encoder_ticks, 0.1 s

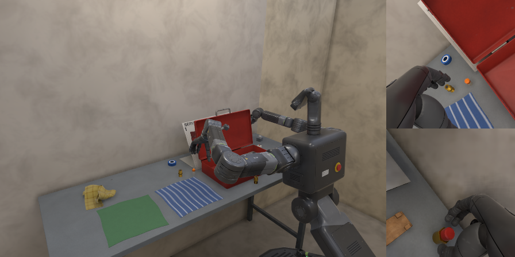R joints 89 25 -69 50 73 -62 0, 726 -189 46, 0 0 -100, 92 39 -1, 40, tips 15 19 125, 24 74 125, 6 74 125, -10 40 66, -21 39 59. L joints 43 104 -17 122 92 -67 30, 399 408 171, 0 0 -100, -100 0 0, 96, tips 15 12 123, 21 -106 124, 4 -106 125, -13 -107 122, -28 -104 102. Torso joints 206. Base. Camera -646 1130 782, 79 -50 -34, -54 -84 -1
3066,2329,1259,2619,2881,1347,2045,40,15,19,125,24,74,125,6,74,125,-10,40,66,-21,39,59,2537,3226,1854,3436,3097,1282,2385,96,15,12,123,21,-106,124,4,-106,125,-13,-107,122,-28,-104,102,206,0,0,2048

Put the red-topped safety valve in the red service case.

3064,2332,1261,2623,2880,1351,2047,40,15,19,125,24,74,125,6,75,125,-10,40,66,-21,39,59,2537,3227,1854,3436,3097,1282,2385,96,15,12,123,21,-106,124,4,-106,125,-13,-107,122,-28,-104,102,206,0,0,2048
